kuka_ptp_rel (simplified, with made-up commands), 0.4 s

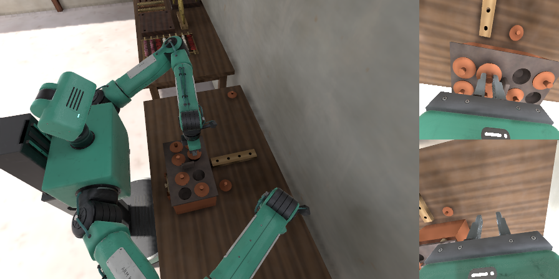R joints 121 55 -115 94 -73 90 -144, 603 -371 998, 0 0 -100, -1 -100 0, 32. L joints 111 20 -96 116 109 -82 94, 425 -5 971, 0 0 -100, 0 -100 0, 15. Torso joints 524. Base. Camera 373 -503 1788, 13 55 -83, 97 -24 0

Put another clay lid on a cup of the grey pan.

L: PTP_REL {A1 -1.58, A2 -0.21, A3 -1.32, A4 0.87, A5 -2.27, A6 1.33, A7 0.91}
L: GRIP(6.3)
